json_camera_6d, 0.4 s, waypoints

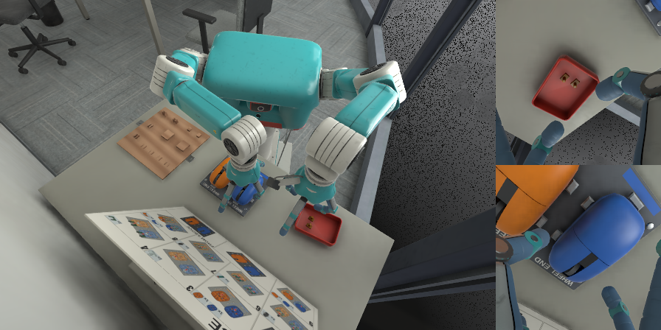R -13 58 663, -2 53 85, 78 53 -31, 71, tips 0 -42 123, 87 0 115, 0 43 123, -90 0 114. L 133 82 559, -2 53 85, -79 -52 31, 43, tips 0 28 111, 96 0 108, 0 -28 111, -94 0 111. Base. Camera 644, 2 -53 -84
{"right": {"position": [-0.013, 0.058, 0.663], "rotation": [0.619, -0.658, 0.429, 0.785, 0.535, -0.313], "gripper": 0.071, "thumb": [0.000, -0.042, 0.123], "index": [0.087, 0.000, 0.115], "middle": [0.000, 0.043, 0.123], "ring": [-0.090, 0.000, 0.114]}, "left": {"position": [0.133, 0.082, 0.559], "rotation": [-0.608, 0.669, -0.428, -0.794, -0.524, 0.310], "gripper": 0.043, "thumb": [0.000, 0.028, 0.111], "index": [0.096, 0.000, 0.108], "middle": [0.000, -0.028, 0.111], "ring": [-0.094, 0.000, 0.111]}, "base": [0.000, 0.000, 0.000]}

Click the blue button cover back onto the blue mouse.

{"right": {"position": [-0.053, -0.009, 0.646], "rotation": [0.619, -0.658, 0.429, 0.785, 0.535, -0.313], "gripper": 0.073, "thumb": [0.000, -0.043, 0.123], "index": [0.095, 0.000, 0.109], "middle": [0.000, 0.044, 0.123], "ring": [-0.094, 0.000, 0.110]}, "left": {"position": [0.132, 0.083, 0.560], "rotation": [-0.608, 0.669, -0.427, -0.794, -0.524, 0.310], "gripper": 0.043, "thumb": [0.000, 0.028, 0.111], "index": [0.096, 0.000, 0.109], "middle": [0.000, -0.028, 0.111], "ring": [-0.097, 0.000, 0.108]}, "base": [0.000, 0.000, 0.000]}
